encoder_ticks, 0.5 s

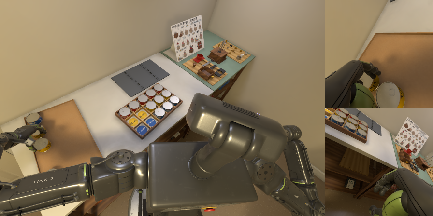R joints -48 49 64 134 88 -73 -15, 275 -398 146, 7 5 -100, 92 38 9, 28, tips 15 25 124, 24 68 125, 6 69 125, -10 40 66, -22 39 59. L joints 60 109 -92 79 141 -37 -58, 271 672 70, -2 0 -100, -100 2 2, 82, tips 15 2 124, 24 -95 125, 6 -96 125, -10 -40 66, -21 -39 60. Torso joints 458. Base. Camera -90 165 851, 59 -14 -80, -7 -99 12
1499,2602,2779,3572,3047,1216,1873,28,15,25,124,24,68,125,6,69,125,-10,40,66,-22,39,59,2730,3291,1000,2951,3656,1629,1383,82,15,2,124,24,-95,125,6,-96,125,-10,-40,66,-21,-39,60,458,0,0,2048

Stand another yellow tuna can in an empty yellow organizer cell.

1499,2602,2779,3572,3047,1216,1873,28,15,25,124,24,69,125,6,69,125,-10,40,65,-22,39,59,2752,3280,958,2933,3684,1637,1347,75,15,-3,124,24,-90,125,6,-91,125,-10,-41,65,-21,-39,59,458,0,0,2048
